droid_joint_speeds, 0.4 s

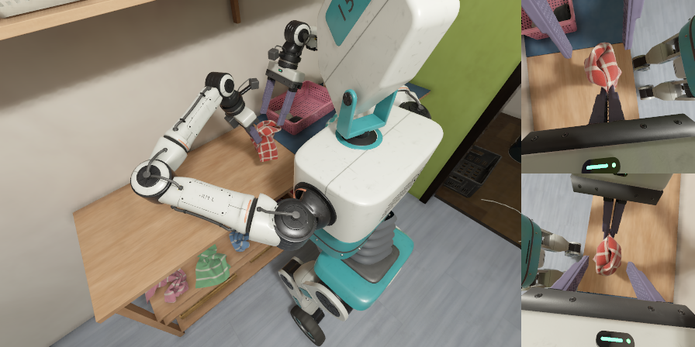R joints 108 36 -76 103 -64 85 -13, 407 -35 287, 3 43 -90, 100 -7 0, 85. L joints 103 35 -79 104 113 -86 -21, 408 44 232, -2 -35 -93, -100 6 0, 4. Torso joints 301. Base. Camera -118 419 773, 54 -38 -75, -66 -75 -9

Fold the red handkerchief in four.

[-0.14, -0.06, -0.11, 0.10, -0.16, -0.21, 0.05, 0.31, 0.00, 0.00, 0.00, 0.00, 0.00, 0.00, 0.00, 1.00, 0.002, 0.000, 0.000, 0.000]
